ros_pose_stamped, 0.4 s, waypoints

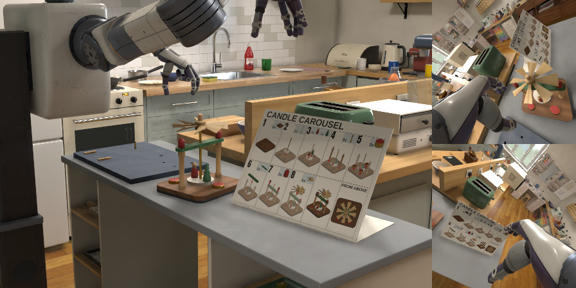R 409 -394 506, 0 0 -100, 100 0 0, 96, tips 15 -12 123, 21 106 124, 4 106 125, -13 107 122, -28 104 102. L 489 127 302, 3 -2 -100, -74 67 -4, 70, tips 15 -4 124, 24 -89 125, 6 -89 125, -10 -40 66, -22 -39 59. Base. Camera -543 -1424 563, 59 78 -23, 80 -60 0
right_pose: {position: {x: 0.4092, y: -0.3940, z: 0.5062}, orientation: {x: 0.707, y: 0.707, z: 0.001, w: 0.000}}
right_gripper: {position: 0.0960}
right_thumb: {thumb_x: 0.0149, thumb_y: -0.0120, thumb_z: 0.1231}
right_index: {index_x: 0.0211, index_y: 0.1056, index_z: 0.1242}
right_middle: {middle_x: 0.0039, middle_y: 0.1063, middle_z: 0.1253}
right_ring: {ring_x: -0.0125, ring_y: 0.1067, ring_z: 0.1216}
right_little: {little_x: -0.0281, little_y: 0.1043, little_z: 0.1022}
left_pose: {position: {x: 0.4892, y: 0.1274, z: 0.3017}, orientation: {x: -0.407, y: 0.913, z: -0.015, w: 0.011}}
left_gripper: {position: 0.0698}
left_thumb: {thumb_x: 0.0147, thumb_y: -0.0044, thumb_z: 0.1244}
left_index: {index_x: 0.0241, index_y: -0.0891, index_z: 0.1254}
left_middle: {middle_x: 0.0064, middle_y: -0.0893, middle_z: 0.1254}
left_ring: {ring_x: -0.0098, ring_y: -0.0404, ring_z: 0.0660}
left_little: {little_x: -0.0217, little_y: -0.0394, little_z: 0.0593}
base: {forward: 0.0000, left: 0.0000, turn_left: 0.000}

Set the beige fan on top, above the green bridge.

right_pose: {position: {x: 0.4090, y: -0.3948, z: 0.5058}, orientation: {x: 0.707, y: 0.707, z: 0.000, w: 0.000}}
left_pose: {position: {x: 0.4896, y: 0.1661, z: 0.3105}, orientation: {x: -0.407, y: 0.913, z: -0.014, w: 0.010}}
left_gripper: {position: 0.0696}
left_thumb: {thumb_x: 0.0148, thumb_y: -0.0047, thumb_z: 0.1242}
left_index: {index_x: 0.0241, index_y: -0.0893, index_z: 0.1254}
left_middle: {middle_x: 0.0064, middle_y: -0.0892, middle_z: 0.1253}
left_ring: {ring_x: -0.0098, ring_y: -0.0404, ring_z: 0.0656}
left_little: {little_x: -0.0216, little_y: -0.0395, little_z: 0.0593}
base: {forward: 0.0001, left: 0.0004, turn_left: 0.000}
